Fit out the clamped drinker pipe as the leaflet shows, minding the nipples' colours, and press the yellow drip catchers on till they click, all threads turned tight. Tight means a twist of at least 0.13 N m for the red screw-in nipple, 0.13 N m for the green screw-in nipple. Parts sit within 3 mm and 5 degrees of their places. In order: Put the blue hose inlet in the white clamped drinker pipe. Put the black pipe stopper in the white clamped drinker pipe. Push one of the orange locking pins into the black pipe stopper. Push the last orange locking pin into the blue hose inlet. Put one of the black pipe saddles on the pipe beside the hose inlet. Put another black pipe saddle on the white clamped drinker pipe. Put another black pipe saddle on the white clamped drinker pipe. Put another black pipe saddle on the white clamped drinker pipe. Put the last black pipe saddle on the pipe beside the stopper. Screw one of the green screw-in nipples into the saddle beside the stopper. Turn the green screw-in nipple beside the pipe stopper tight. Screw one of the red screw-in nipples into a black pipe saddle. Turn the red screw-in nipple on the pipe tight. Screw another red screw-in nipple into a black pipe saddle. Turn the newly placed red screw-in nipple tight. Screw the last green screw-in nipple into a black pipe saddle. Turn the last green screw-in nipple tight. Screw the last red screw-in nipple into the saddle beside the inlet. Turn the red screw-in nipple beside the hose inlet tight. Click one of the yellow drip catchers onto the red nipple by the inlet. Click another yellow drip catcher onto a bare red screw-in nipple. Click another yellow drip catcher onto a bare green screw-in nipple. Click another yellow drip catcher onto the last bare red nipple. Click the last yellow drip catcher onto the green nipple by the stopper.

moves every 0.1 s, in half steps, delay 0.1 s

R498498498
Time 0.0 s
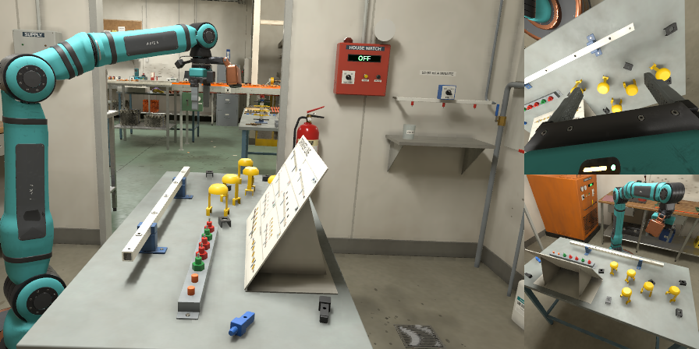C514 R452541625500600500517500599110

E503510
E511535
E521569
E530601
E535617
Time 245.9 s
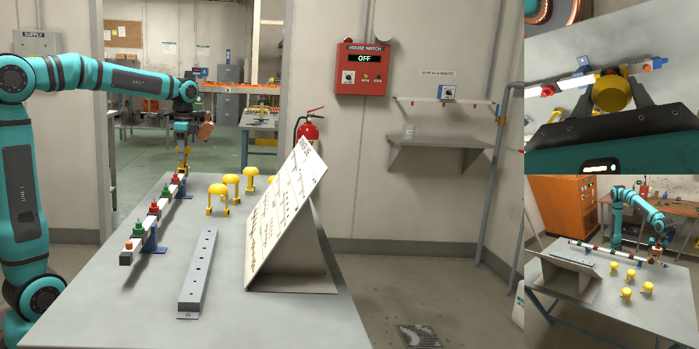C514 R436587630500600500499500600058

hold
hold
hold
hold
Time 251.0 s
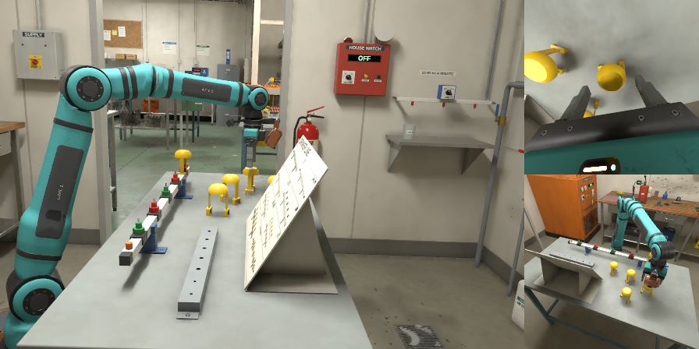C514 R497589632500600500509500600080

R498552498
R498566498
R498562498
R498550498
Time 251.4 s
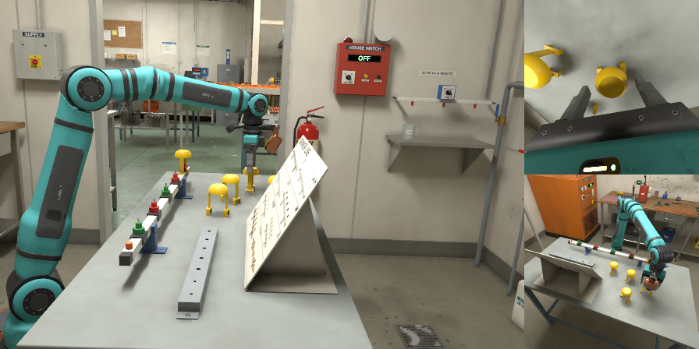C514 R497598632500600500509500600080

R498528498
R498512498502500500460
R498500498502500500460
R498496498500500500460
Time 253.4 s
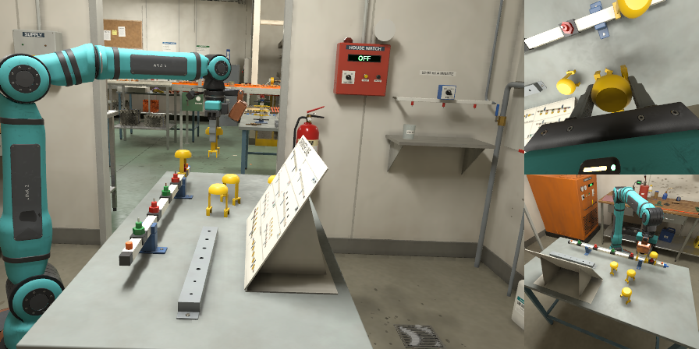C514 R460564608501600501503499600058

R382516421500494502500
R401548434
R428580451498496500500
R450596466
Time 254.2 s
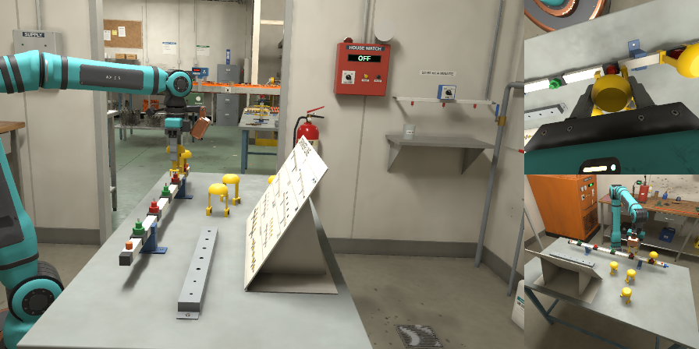C514 R437581592500600500499500600058

hold
hold
hold
R498506500
R498516500
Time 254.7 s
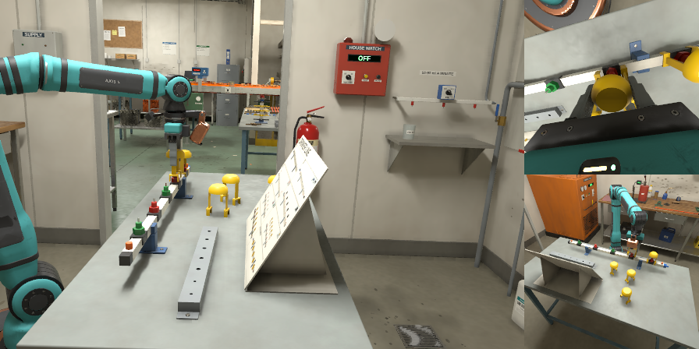C514 R437582592500600500499500600058

R498522500
R498520500
R498518500
R498516500
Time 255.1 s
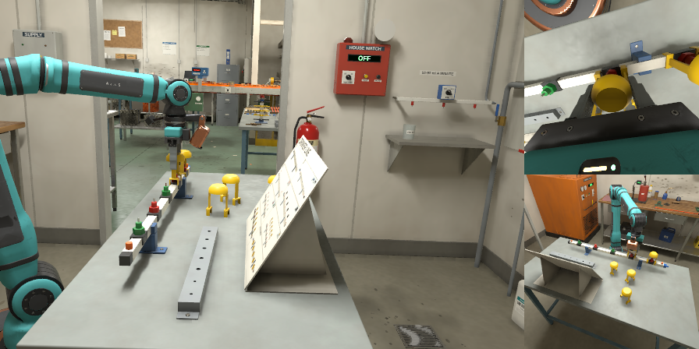C514 R437586592500600500499500600058

hold
R498504500
hold
hold
R498508500
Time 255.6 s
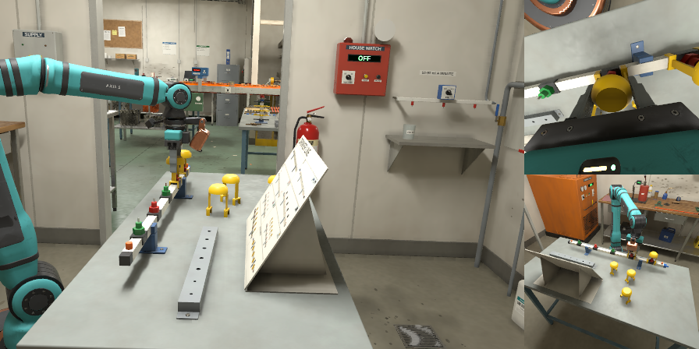C514 R437588592500600500499500600058

R498518500
R498528500
R498528500
R498528500
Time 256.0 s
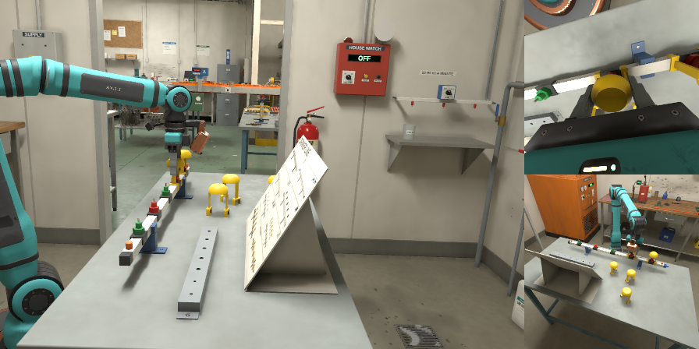C514 R437590592500600500499500600058

R498532498
hold
hold
R498524498
R498514500
R498504500
R498496500
R498494498
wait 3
R498494498500500500522
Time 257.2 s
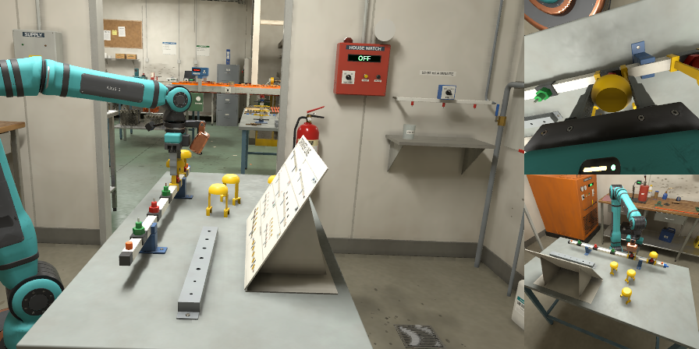C514 R437590592500600500499500600058

hold
hold
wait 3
R498490500
R498478500
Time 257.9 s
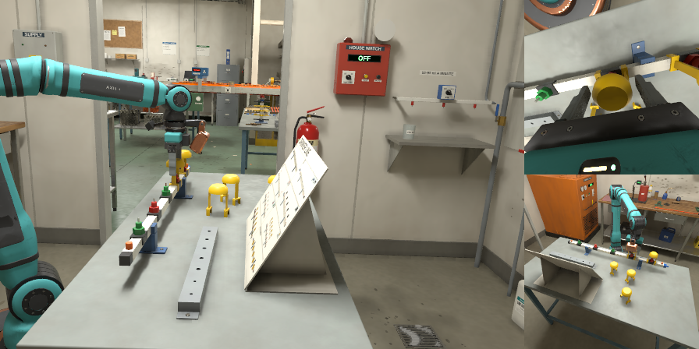C514 R437589592500600500499500600080

R498460500
R498444500
R500436500500498500500
R506436502500496500500
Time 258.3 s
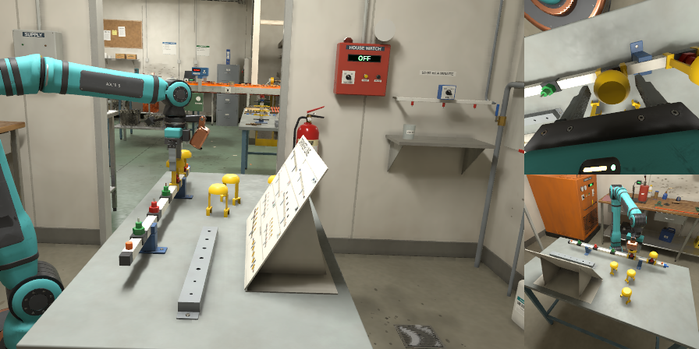C514 R437583592500600500499500600080

R524448506500488500500
R552464511500476500500
R585486519500456500500
R616506526500434500500
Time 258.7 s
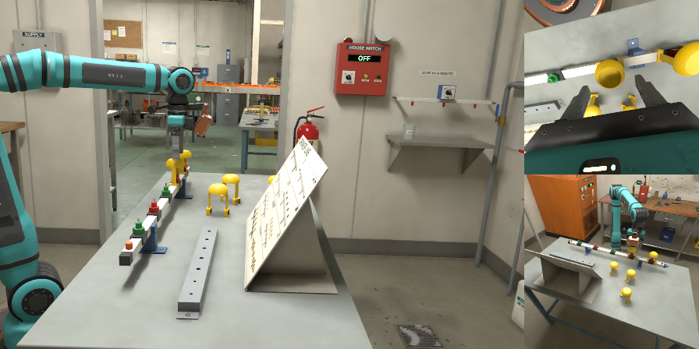C514 R442575593500600500490500600080

R637524532500416500500
R648538534500404500500
R642546531500406500500
R627550529501420498500
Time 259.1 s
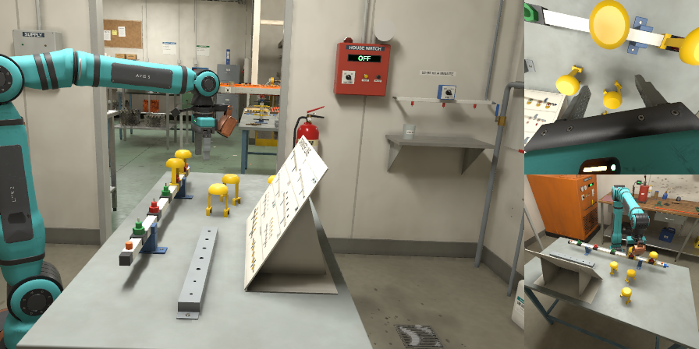C514 R464579598499600500447500585080

R596550520501440498500
R563544514500462497500
R532532505500478497500
R514518501
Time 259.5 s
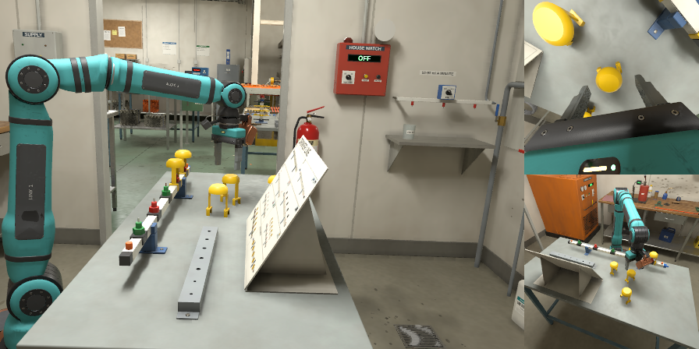C514 R480587602500600500422500563080

hold
R499498498500500500500
hold
hold
R499512498
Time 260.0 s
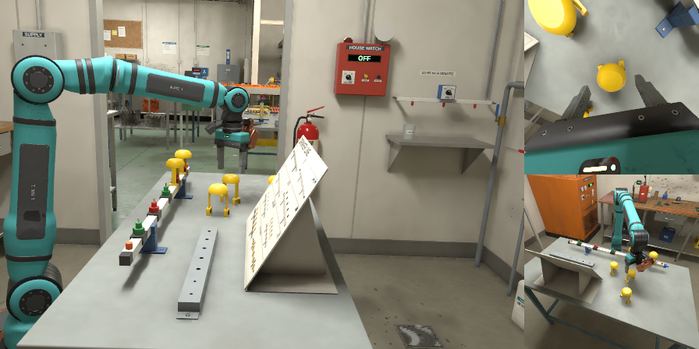C514 R481589602500600500421500561080

R499530498500502500500
R499554498
R497568500
R496564498
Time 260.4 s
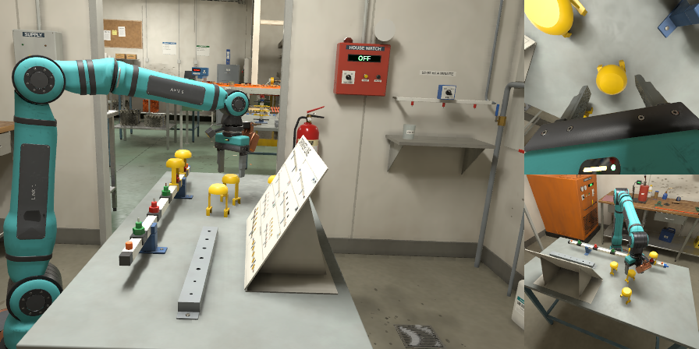C514 R481595602500600500421500561080

R497550500
R499528498
R499512498502500499460
R499502498502500499460
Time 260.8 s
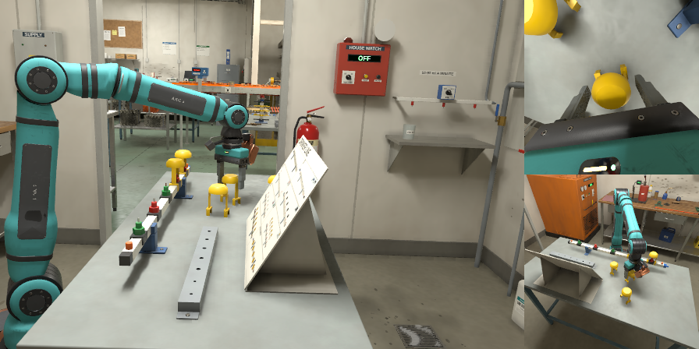C514 R481603602500600500421500562079

R496498498502500499460
R496498498500500500490
R497496500500500500490
R499486498500500500490
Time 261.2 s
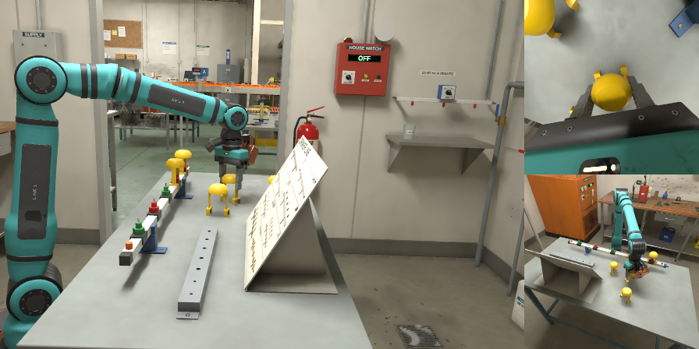C514 R481603602500600500421500562058

R499470498
R494446495500502500500
R483426491500506500500
R462418477500514500500
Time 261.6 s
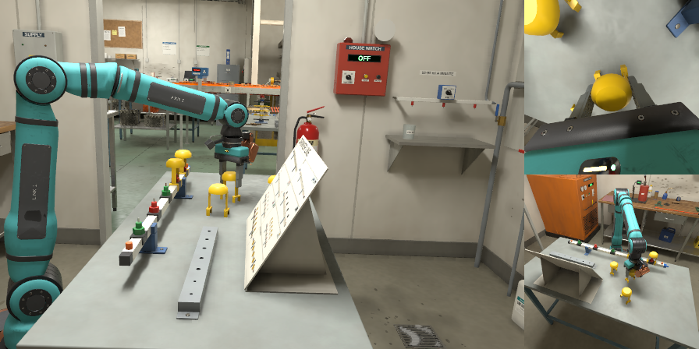C514 R480598602500600500421500562058

R438420460500526500500
R411432436500540500500
R394446415500552500500
R387460395500564500500
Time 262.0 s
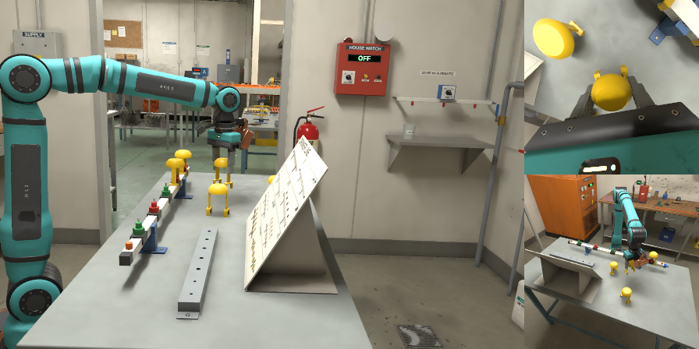C514 R471586595500600500432500573058

R392466383500570500500
R405466371500572500500
R419466367499570502500
R433470370497562501500
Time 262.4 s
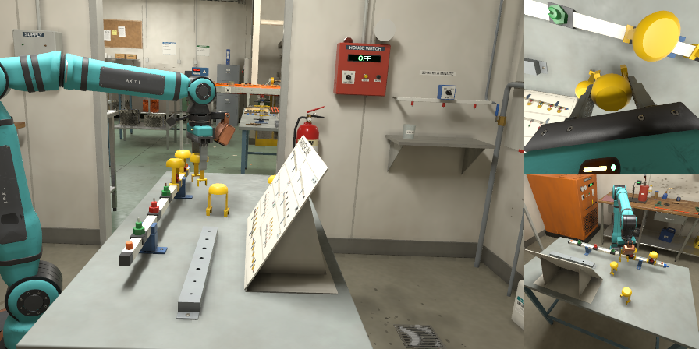C514 R454581576500600501464499593058

R442478382497552501500
R443496407498540500500
R442512432498528500500
R446524461498518500500
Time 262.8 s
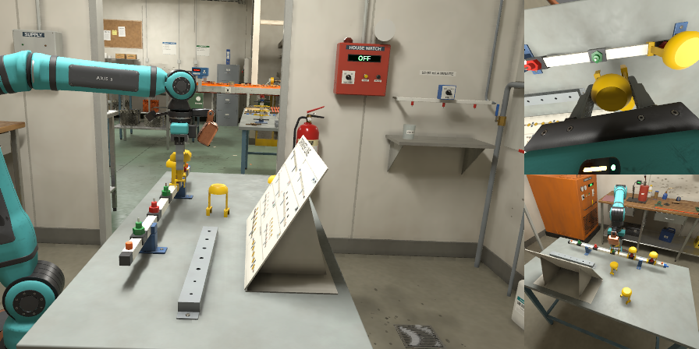C514 R443579557500600501494499600058

R455524479498510500500
R472516491
hold
hold
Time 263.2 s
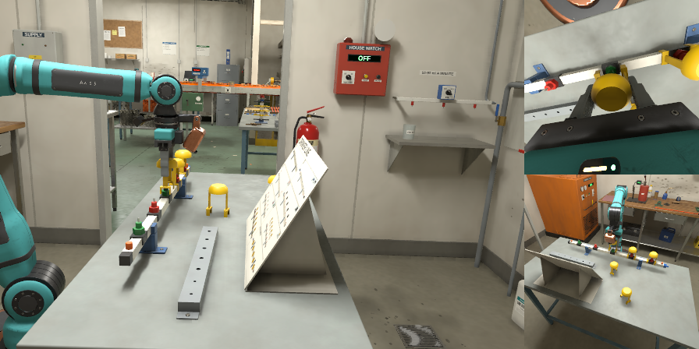C514 R438582554500600500499500600058

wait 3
R498498502
hold
hold
R498508502
R498516502
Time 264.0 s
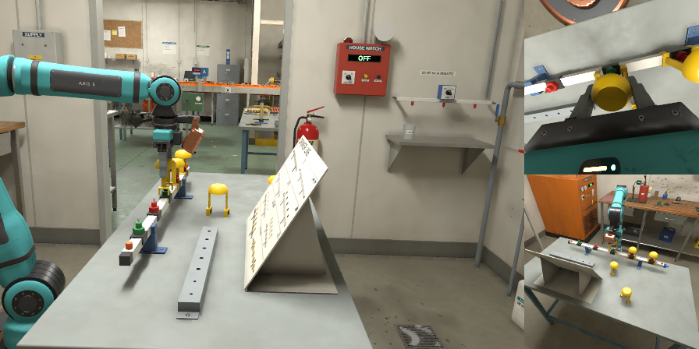C514 R437583555500600500499500600058

R498520502
R498520502
R498518500
R498516500
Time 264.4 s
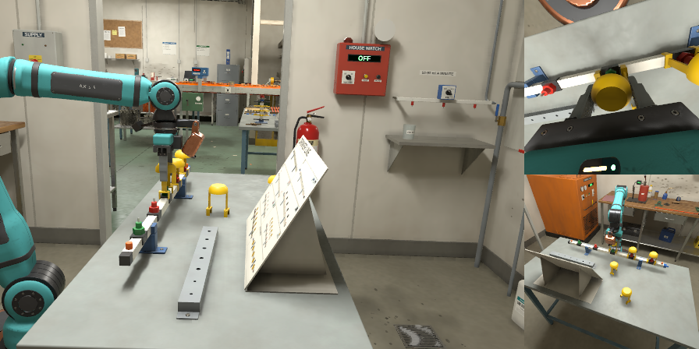C514 R437586555500600500499500600058

R498510500
hold
hold
hold
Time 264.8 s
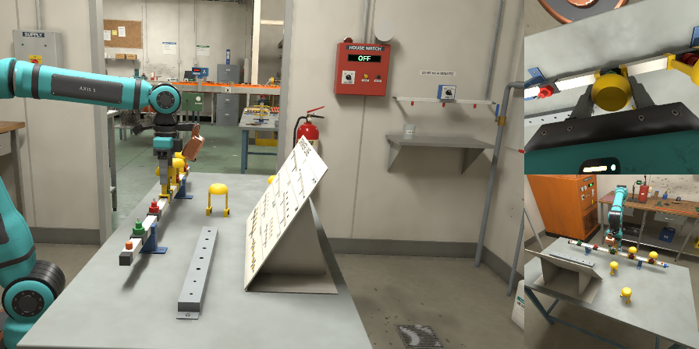C514 R438587555500600500499500600058

R498508500
R498520500
R498528500
R498530500
R498530502
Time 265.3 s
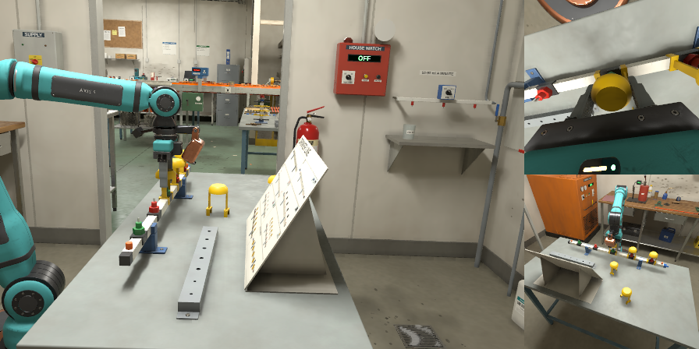C514 R437589555500600500499500600058

R498534502
R498534502
R498532502
R498524502
R498514502
R498504502
R498496502
hold
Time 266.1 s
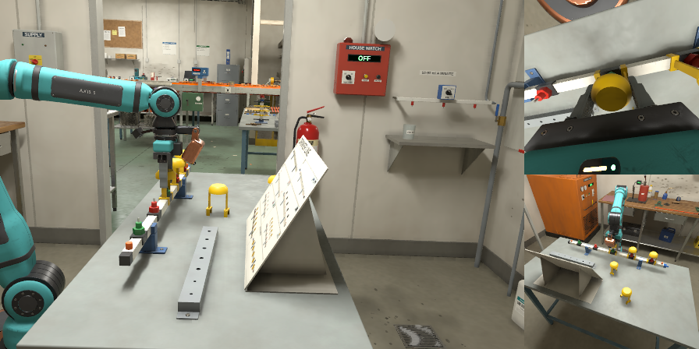C514 R438590555500600500499500600058

R498494502
hold
hold
R498494502500500500522
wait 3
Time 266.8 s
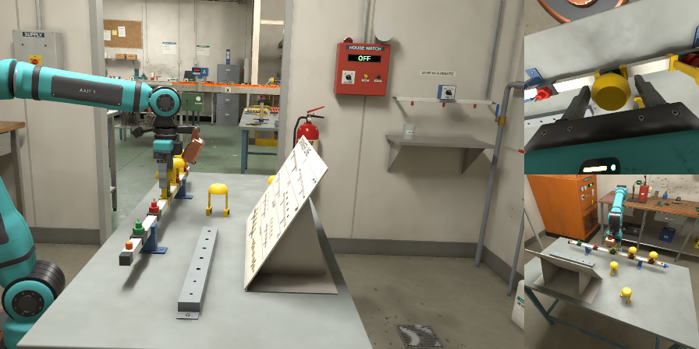C514 R438589555500600500499500600080

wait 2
R498496500
R498486500
R498470500
R498452500
R498438500
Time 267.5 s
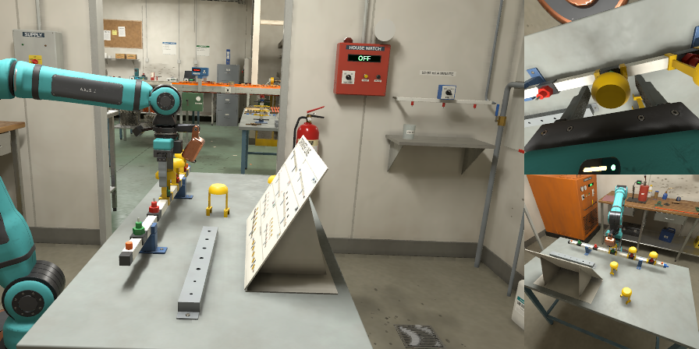C514 R438587555500600500499500600080

R504436504
R514444510500502500500
R542458527500508500500
R572470547500512500500
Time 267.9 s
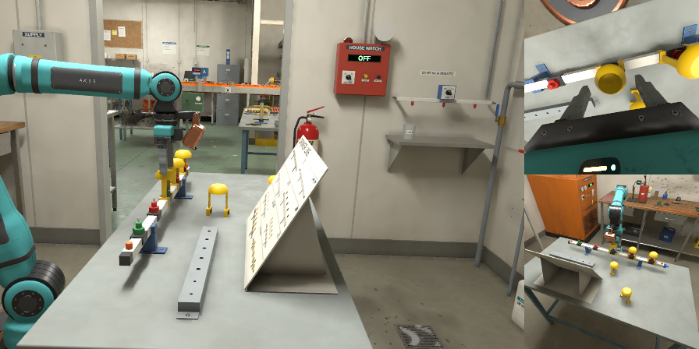C514 R440576556500600500500500600080

R604486566500520500500
R628498582500524500500
R642506588500532500500
R646512592500534500500
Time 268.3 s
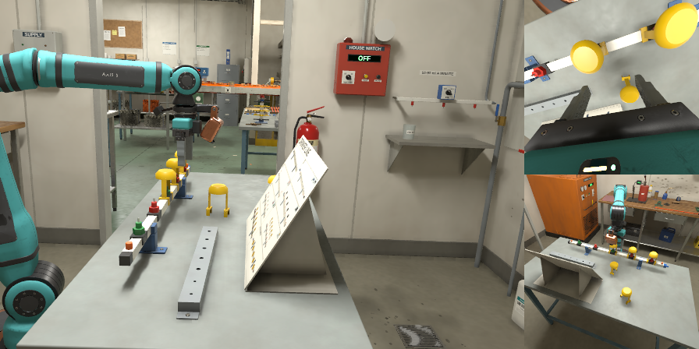C514 R456575566500600500510500599080

R646516590500538500500
R646518592502540500500
R646522589502540500500
R646524591501540498500
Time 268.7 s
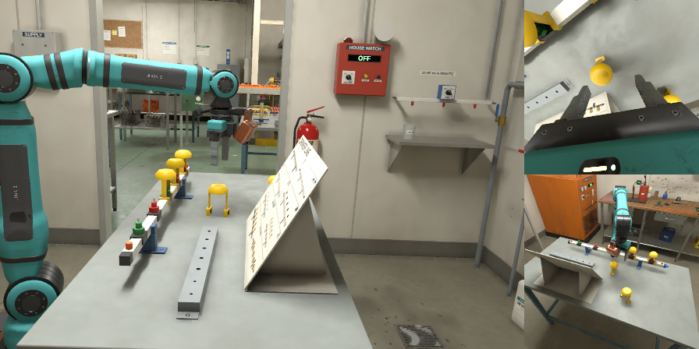C514 R480578581499600500531501595080

R644528588501538497500
R641530588499534498500
R633534582500528500500
R618536574500524500500
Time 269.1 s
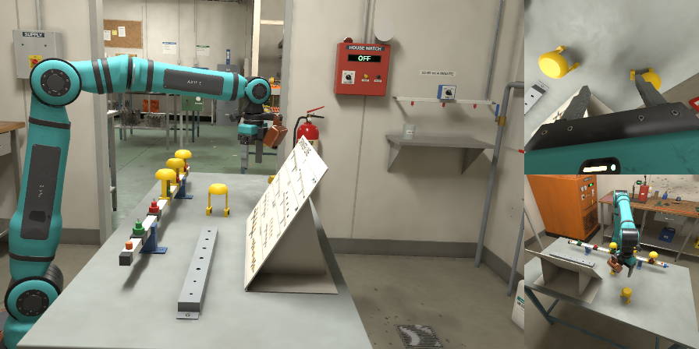C514 R504582595500600499550501587080

R589536554502516499500
R556530535502510499500
R526518516
R509508506
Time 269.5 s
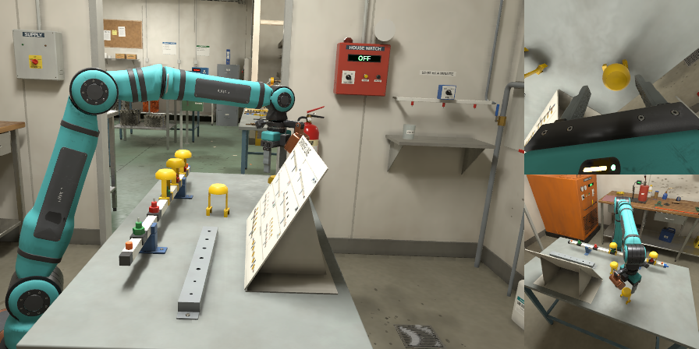C514 R518588604499600500558501582080

hold
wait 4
R498496497
hold
hold
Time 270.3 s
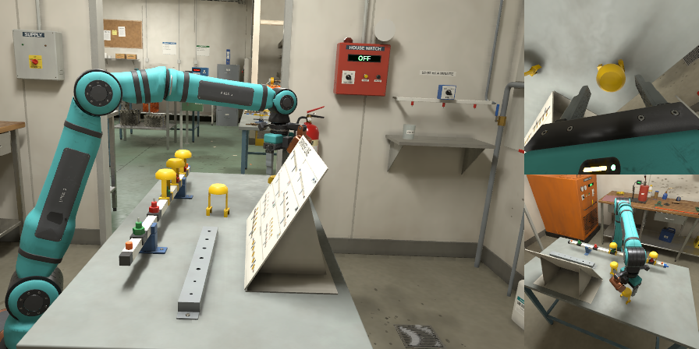C514 R519589605500600500558500581080

R496512498
R496528498
R498552497
R498566497
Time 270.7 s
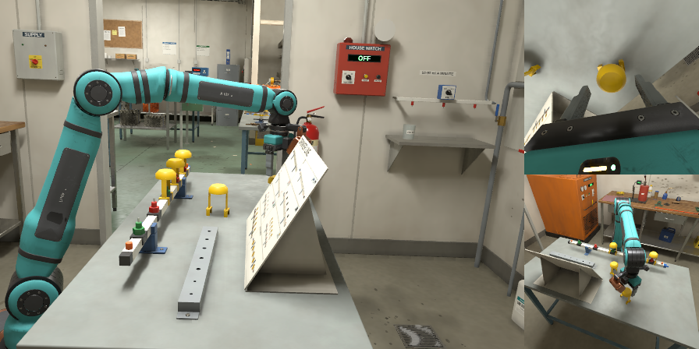C514 R519592605500600500558500581080

R498564497500500497500
R496550498
R496528498
R497510500500500500460
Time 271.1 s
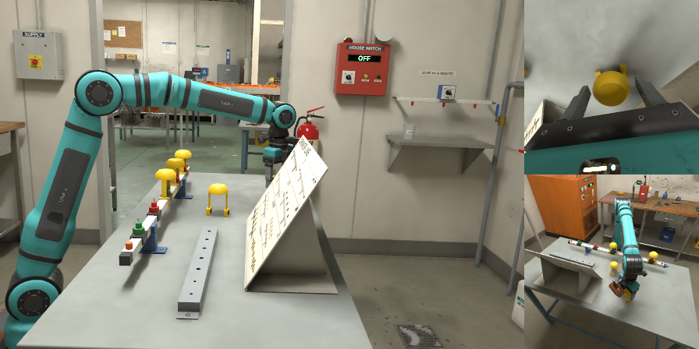C514 R519602604500600500558500581080

R499502498500500500460
R499498498500500500460
R499496498500500500460
R497494500500500500490
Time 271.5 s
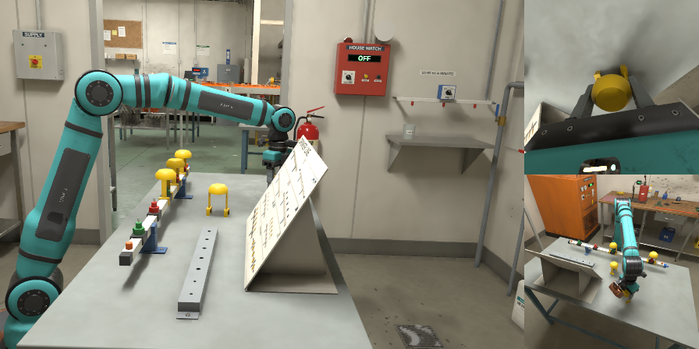C514 R519603604500600500558500581058

R497484500500500500490
R495470496500500500490
R488456487500498500500
R476446473502496499500
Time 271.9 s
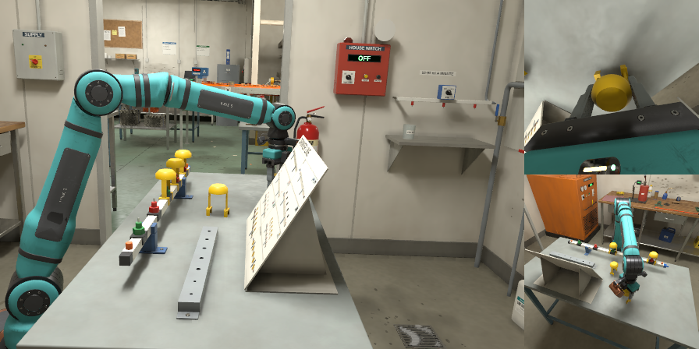C514 R518600604500600500558500582058

R452436450502492499500
R431428426500490500500
R411422406500486500500
R401424393500482500500
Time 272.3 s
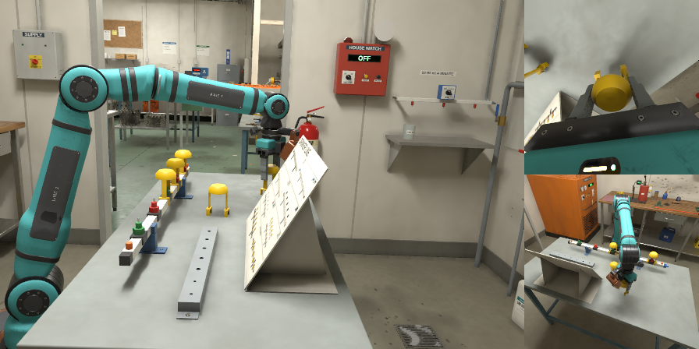C514 R509589594501600500554499584058

R396428388500480500500
R393432384498476501500
R392436384498476501500
R390438384498474501500
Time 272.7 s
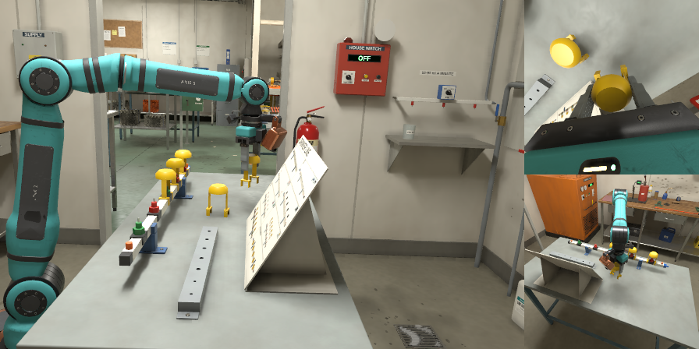C514 R491577574501600501541499591058

R389442382500474500500
R388444383500472500500
R387448381498472501500
R387452380498472501500
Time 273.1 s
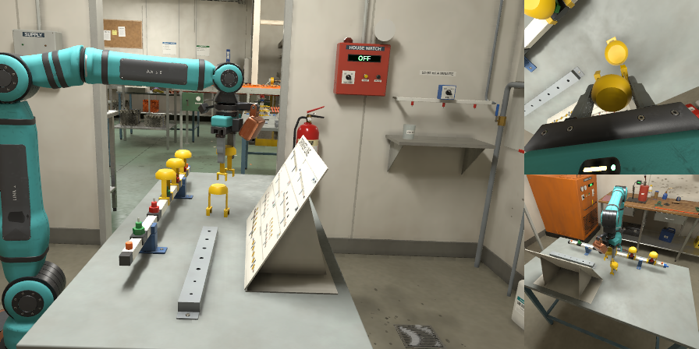C514 R475570557501600501529499596058

R386460377498472501500
R386468376498474500500
R386482377498474500500
R388496380498476500500
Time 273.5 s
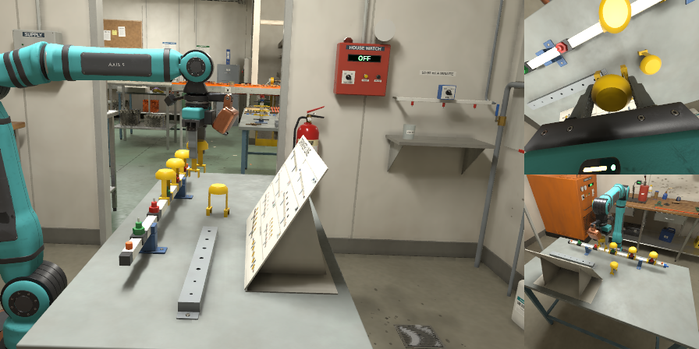C514 R457564537501600501514499599058

R395520387498480500500
R407544401498482500500
R428570425498486500500
R449584446498488500500
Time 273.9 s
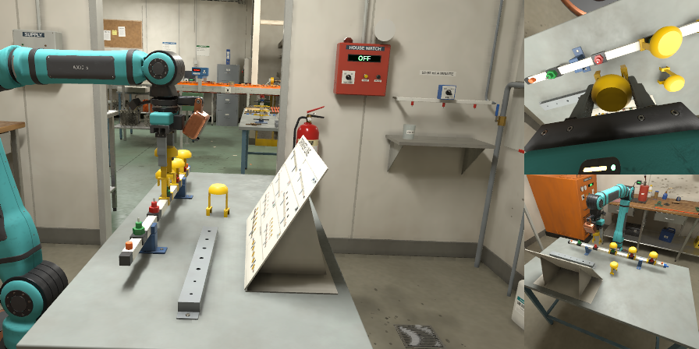C514 R441570521501600501503499600058

R471580469
R484562484500494500500
R492538494
R496518498500498500500
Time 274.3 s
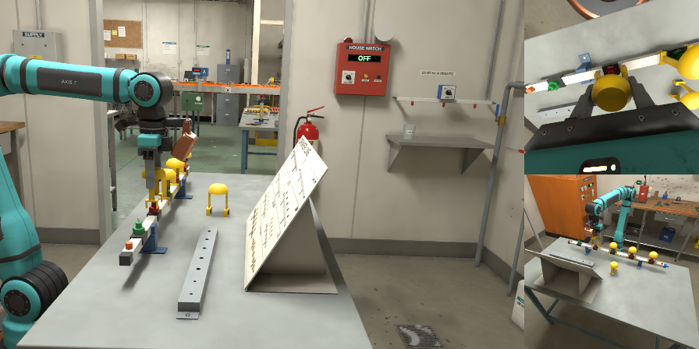C514 R438581517501600501499499600058

hold
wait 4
R500498502
hold
hold
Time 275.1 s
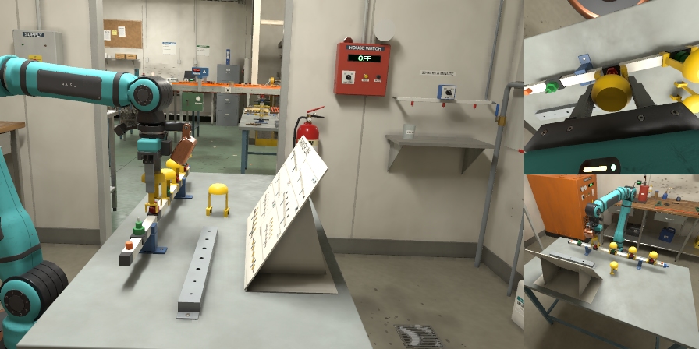C514 R438582517500600501499499600058

R498498502
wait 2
R498506500
R498514500
R498520500
